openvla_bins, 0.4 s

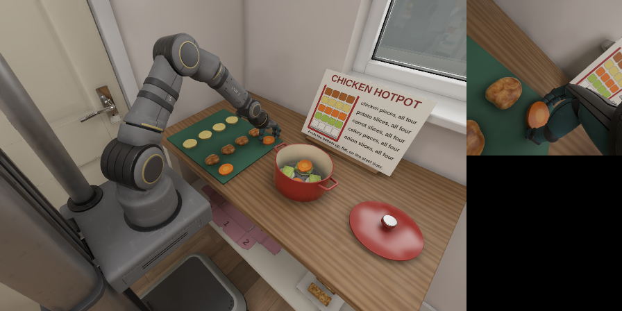R 142 -68 969, 4 75 67, 83 -40 39, 52, tips 13 8 105, 18 73 106, 3 72 105. Base. Camera 625, -4 -74 -67

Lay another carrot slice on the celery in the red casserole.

127 92 94 128 121 122 119 128 128 128 128 128 128 128 128 128 128 128 128
